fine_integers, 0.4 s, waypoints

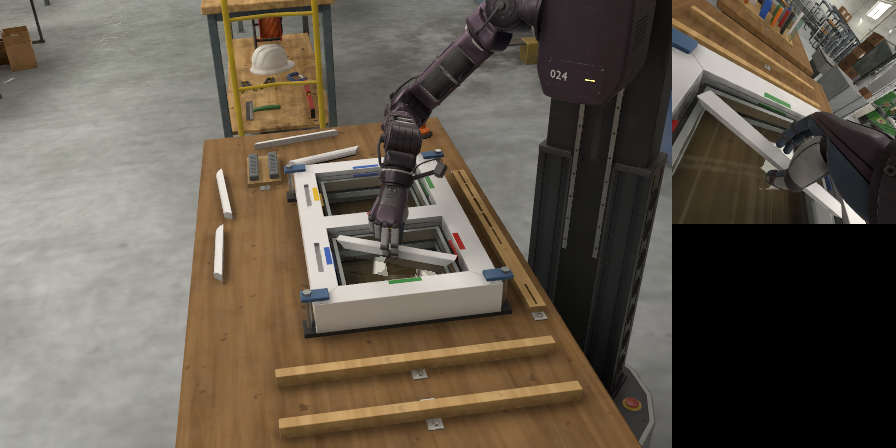R 483 -175 918, 0 0 -100, 96 30 0, 30, tips 12 18 105, 20 60 105, 5 61 105, -8 34 53, -18 34 48. Base. Camera 1432 483 1675, -65 -55 -52, -62 78 -5
48324,-17487,91780,-18644,-25282,-46,3027,1239,1756,10482,1991,6023,10505,514,6061,10543,-782,3363,5333,-1836,3362,4790,0,0,0

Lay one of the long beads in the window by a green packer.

48317,-17458,93126,-18644,-25283,-47,2940,1244,1787,10483,1990,6048,10500,510,6094,10540,-881,3366,5489,-1735,3290,5032,1,-3,0
